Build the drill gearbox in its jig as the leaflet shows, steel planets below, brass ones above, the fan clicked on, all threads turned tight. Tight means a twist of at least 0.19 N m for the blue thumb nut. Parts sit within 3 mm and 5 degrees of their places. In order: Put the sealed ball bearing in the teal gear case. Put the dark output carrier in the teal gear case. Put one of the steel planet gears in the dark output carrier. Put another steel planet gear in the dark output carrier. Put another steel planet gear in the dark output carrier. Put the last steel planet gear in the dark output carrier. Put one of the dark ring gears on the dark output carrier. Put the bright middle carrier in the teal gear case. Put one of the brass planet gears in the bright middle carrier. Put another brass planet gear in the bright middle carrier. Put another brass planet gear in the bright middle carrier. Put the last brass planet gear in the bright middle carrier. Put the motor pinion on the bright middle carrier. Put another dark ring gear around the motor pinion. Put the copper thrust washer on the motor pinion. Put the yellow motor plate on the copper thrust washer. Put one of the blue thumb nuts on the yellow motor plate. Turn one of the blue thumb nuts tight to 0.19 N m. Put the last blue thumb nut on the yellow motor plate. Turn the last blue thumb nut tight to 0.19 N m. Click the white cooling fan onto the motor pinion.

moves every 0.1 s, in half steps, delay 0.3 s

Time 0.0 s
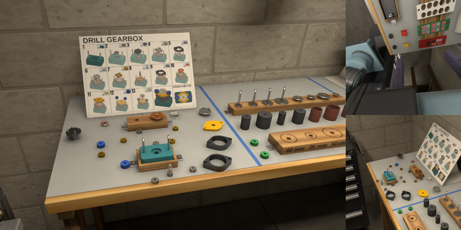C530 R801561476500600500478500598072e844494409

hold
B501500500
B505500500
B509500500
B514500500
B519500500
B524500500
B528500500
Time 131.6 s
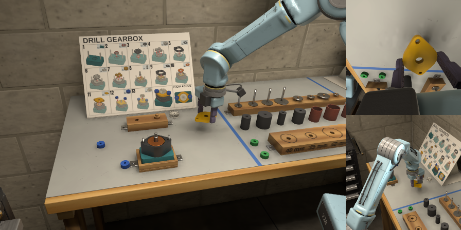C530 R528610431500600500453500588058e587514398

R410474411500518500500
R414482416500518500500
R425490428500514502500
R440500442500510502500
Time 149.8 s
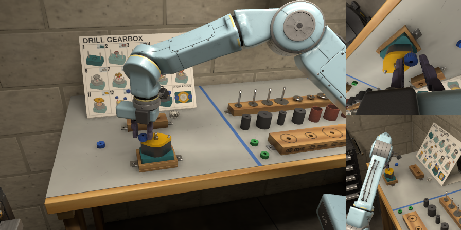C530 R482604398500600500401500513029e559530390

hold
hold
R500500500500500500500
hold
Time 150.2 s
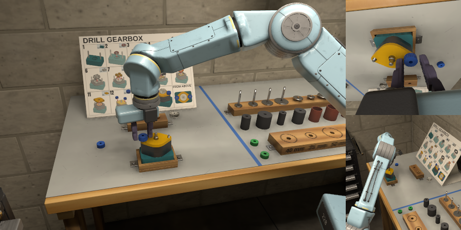C530 R481604400500600501407500463029e560532393

hold
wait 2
R502500496500542500500
R501500490500586500500
R501500490500602500500
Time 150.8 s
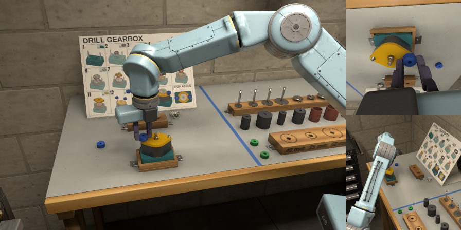C530 R481604400500600501408500462023e559532393

R499500490500604500500
R497500490500602500500e493494479
R495500492500604500500e491496479
R493500491500606500500e490498475
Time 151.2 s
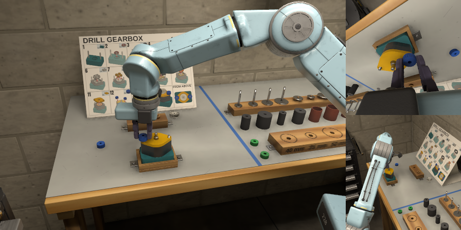C530 R481604398500600500401500512023e559530389

R490500493500608500500e488500473
R490500495500608500500e486502473
R488500497500608500500e486504475
R488500499500610500500e484506477
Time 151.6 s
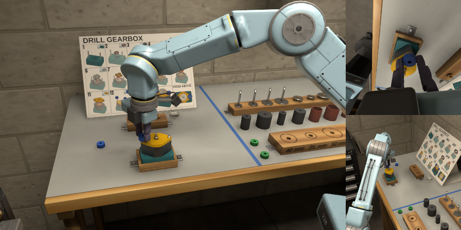C530 R480604396500600500440500580023e557529384

R490500503500610500500
R490500505500610500500
R491500507500608500500
R491500507500608500500
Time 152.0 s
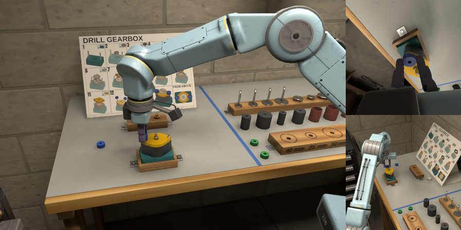C530 R478604396500600500518500598023e554530378

R493500510500612500500
R497500510500614500500
R499500512500614500500
R501500512498614500500
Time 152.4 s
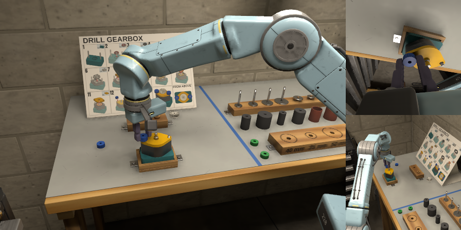C530 R476604397500600500585500553023e551531373

R503500510500614500500
R505500508500616500500
R508500507500614500500
R510500507500614500500
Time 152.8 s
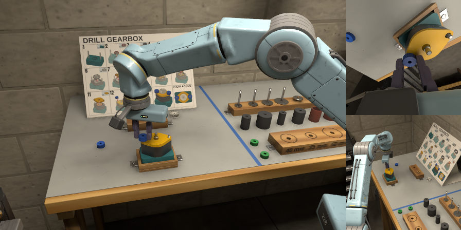C530 R476604399500600500595500469023e548533369

R512500503500614500500
R512500501500610500500e498498476
R508500499500582500500
R504500498500550500510
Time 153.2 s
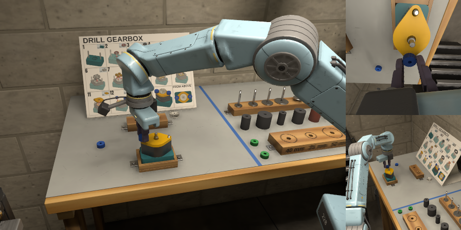C530 R477604401500600500537500407023e547534363

R502500498500522500506
R500500498500506500500
hold
R500500500500498500500
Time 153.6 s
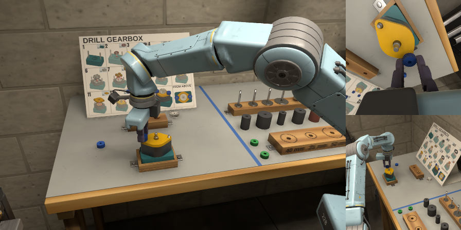C530 R479604401500600500475500403025e546534359

R500500502500486500500
R498500504500470500500
R494500504500438500500
R490502501500406500500
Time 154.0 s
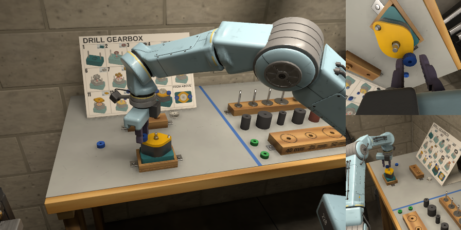C530 R479604401500600500472500404029e546534358

R486500499500390500500
R486500495500388500500
R491500491500388500500
R491500489500388500500
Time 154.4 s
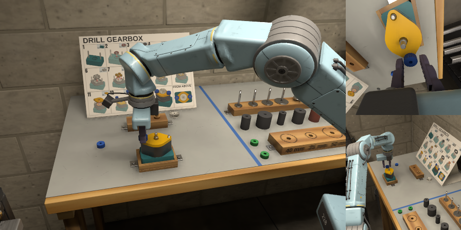C530 R478604402500600500517500402029e547533362

R493500489500388500500
R495500488500388500500
R499498486500388500500
R503500486500388500500
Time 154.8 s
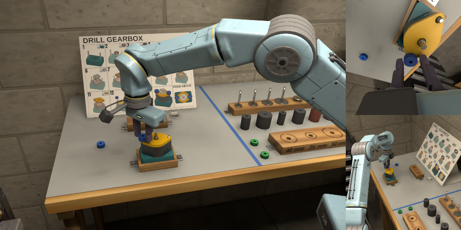C530 R475604400499600500586501449029e548533368

R505500488500388500500
R507500488500390500500
R511500491502390500500
R513500491502388500500
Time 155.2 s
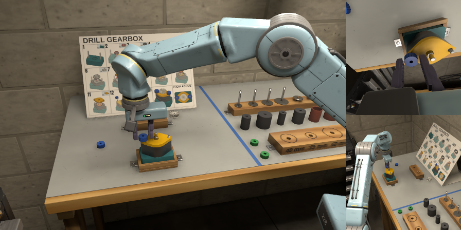C530 R475604397500600500595500531029e550532372

R512500495500390500500
R514500499500388500500
R514500501500390500500e518494533
R512500503500394500500
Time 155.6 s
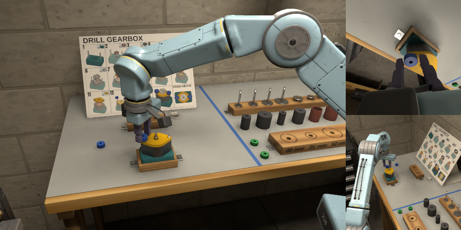C530 R477604395500600501539500592029e553530376

R512500507500394500500
R512500507500392500500
R507500511500394500500
R505502512500398500500
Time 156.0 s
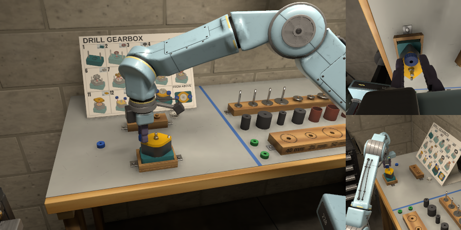C530 R480604395500600501458499591029e556529382

R503500512500400500500
R501498512500400500500
R499500512500410500500
R497500508500438500500
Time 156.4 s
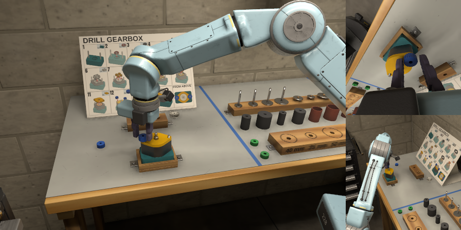C530 R482604397500600501405500532029e559530388

R496500502500464500471
hold
hold
R500500500500500500500
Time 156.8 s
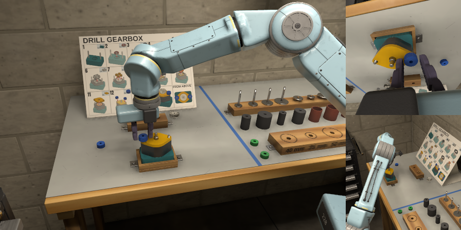C530 R482604400500600501405500469029e560531392

hold
hold
R500500496498542500500
R501500492498584500500
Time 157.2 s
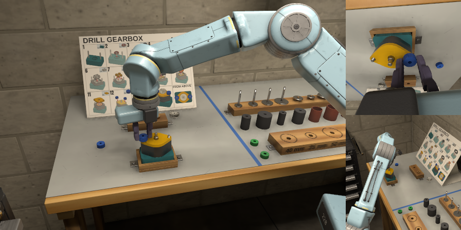C530 R481604400500600501407500463024e559532392

R499500490500602500500e497490482
R499500490502604500500e495492480
R497500490502604500500
R495500492500604500500
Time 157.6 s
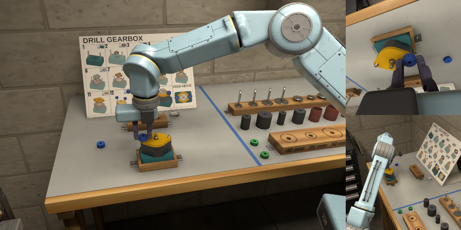C530 R481604399500600500400500493024e559531391

R493500491500606500500
R490500493500606500500
R490500495500608500500
R490500497500610500500
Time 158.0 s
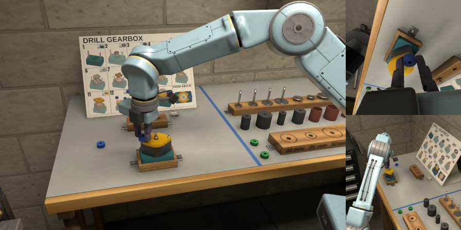C530 R481604397500600500425499566024e558529386

R490500501500608500500
R490500503500608500500
R490500503500610498500
R492500505500610500500
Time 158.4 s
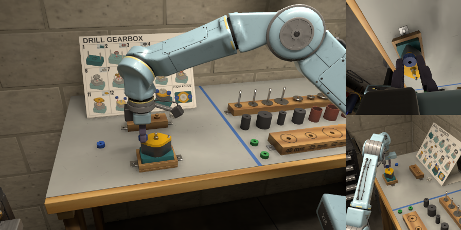C530 R478604396500600500498500600024e555529379

R493500508500608500500
R495500510500612500500e489508487
R497500510500614500500
R499500510500616500500
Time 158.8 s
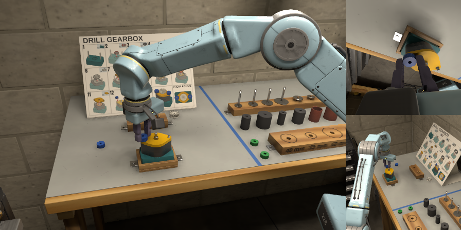C530 R476604397500600501573500569024e551531374

R501500510498614500500
R505500510498614500500
R507500509500614500500
R510500507500616500500
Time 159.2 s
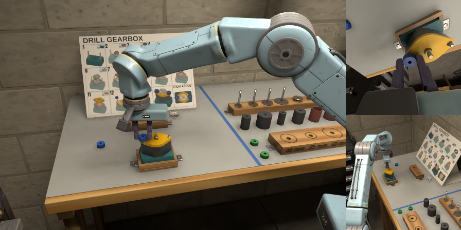C530 R475604399500600501599500489024e549533370

R510500505500614500500
R510500503500614500500
R512500501500612500500
R508500501500582500500
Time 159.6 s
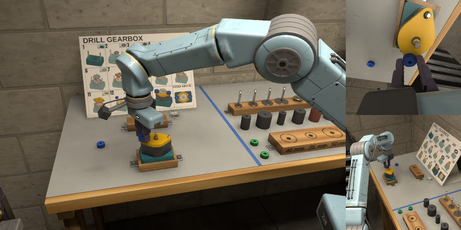C530 R477604401500600500555500416023e547533365

R504500500500548500510
R502500500500522500506
hold
hold
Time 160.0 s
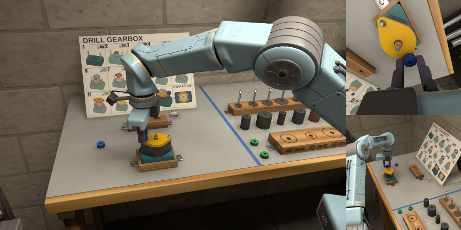C530 R479604401499600500481500402023e546534359

hold
R500500502500488500500
R498500504500472500500
R494500504500438500500
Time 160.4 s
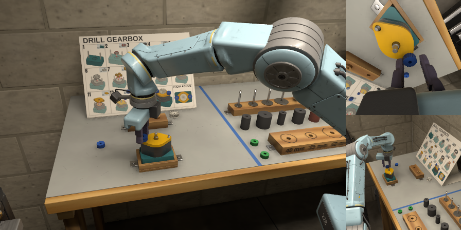C530 R479604401499600500471500404030e546534358

R488500501500406500500
R488500499500392500500
R486500495500388500500
R489500491500388500500
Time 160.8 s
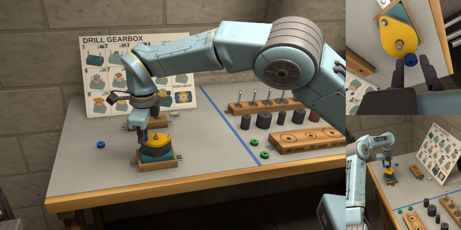C530 R479604402499600500496500400030e546533360

R491500489500390500500
R495500490500388500500
R497500488500388500500
R499500486502390500500e510494523
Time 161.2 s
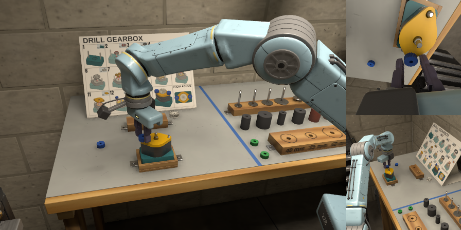C530 R476604401499600500572500431030e547534366

R501500486502390500500
R505500488500388500500
R507500488500388500500
R509500489500388500500
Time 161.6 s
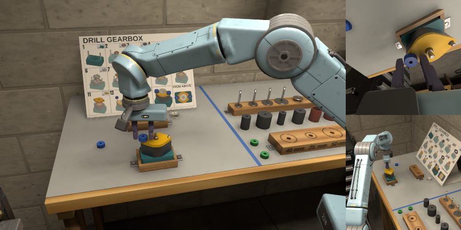C530 R475604398500600500600500509030e549533371

R513500491500388500500
R512500495500390500500
R514498499500390500500
R514500501500390500500
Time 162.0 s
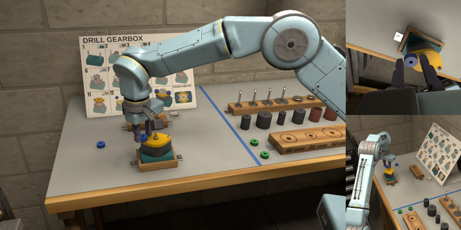C530 R476604396500600500558500581030e552531376

R514500503500392500500
R510500507500394500500
R509500509500394500500
R509502511500394500500
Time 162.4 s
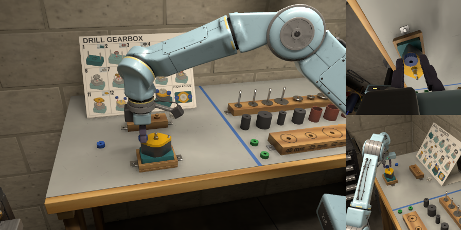C530 R479604395500600500478500598030e556529381

R507500511500398500500
R503500512500398500500e510508533
R501500512500398500500
R499500512500410502500
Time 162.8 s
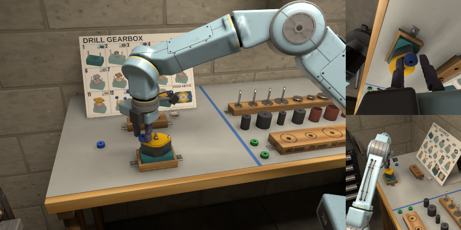C530 R481604397500600500414500551030e558529386

R498500506500438500500
R496500504500466500470
R496500502500484500500
R500500502500496500500
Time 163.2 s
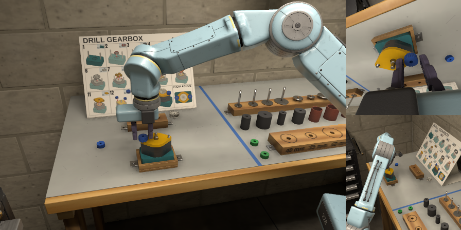C530 R482604399500600501402500479030e560531392

hold
hold
hold
hold
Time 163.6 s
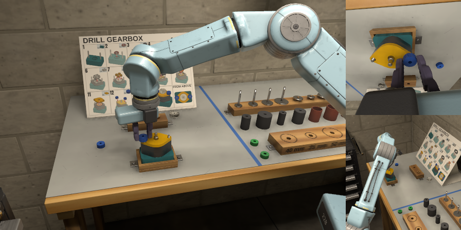C530 R481604400500600501407500463024e559532393

hold
R500500496500542500500
R501500492500586500500
R501500490500600500500
R499500490500604500500
R497500490500604500500
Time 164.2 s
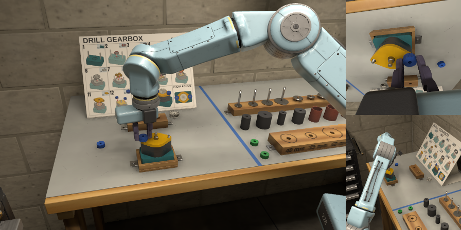C530 R481604399500600501403500476024e559532392

R495500492500604500500
R492500493500604500500e489500479
R490500495500604500500e489502479
R490500495500604500500e488502477
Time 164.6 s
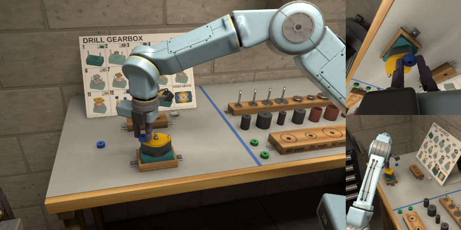C530 R481604397500600500414500551024e558529387

R490500497500608498500
R490500499500608498500
R490500501500610500500
R492500503500608500500
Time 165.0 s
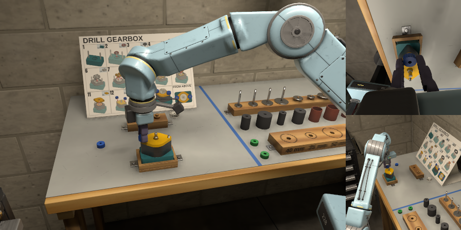C530 R479604396499600500476500597024e556529382

R492500505500608500500
R493500508500610500500
R495500510500612500500
R497500510500614500500
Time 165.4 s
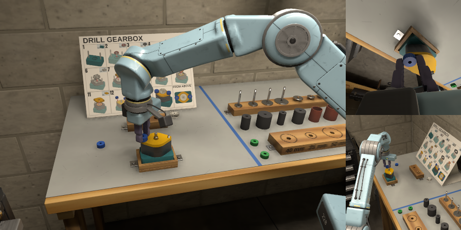C530 R477604396500600500556500583024e552531376

R499500510500614500500
R501500510498614500500
R505500510498614500500
R507500509500616500500e495500484
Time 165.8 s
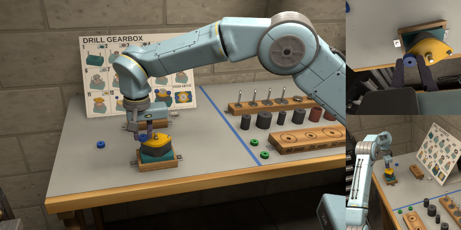C530 R475604398500600501599500513024e550532371

R510500507500614498500
R510500507500614500500
R512500503500614500500
R512500501500614500500
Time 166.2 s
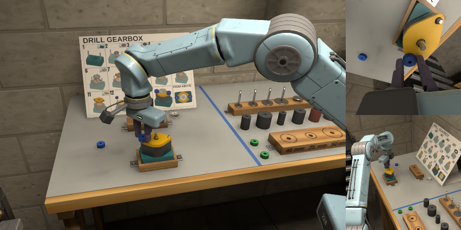C530 R476604400500600500573500432024e548533367

R510500499500588500500
R506500498500550500510
R502500500500524500506
hold
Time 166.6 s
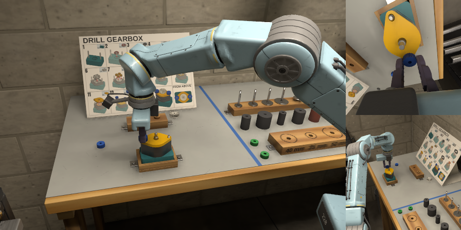C530 R479604401500600500495500400024e546533361

hold
hold
R500500502500488500500
R498500504500474500500
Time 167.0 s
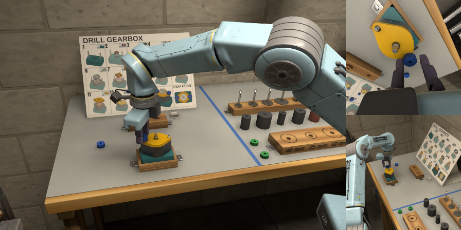C530 R479604401499600500470500404030e546534359

R494500504500442500500
R490500501500410500500
R488500499500392500500
R486500497500388500500
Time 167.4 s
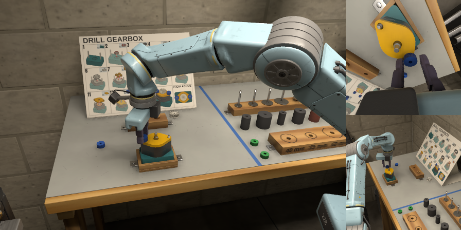C530 R479604402499600500480500402030e546533360

R488500493500388500500
R491500489500388500500
R493500487500388500500
R495500488500390500500
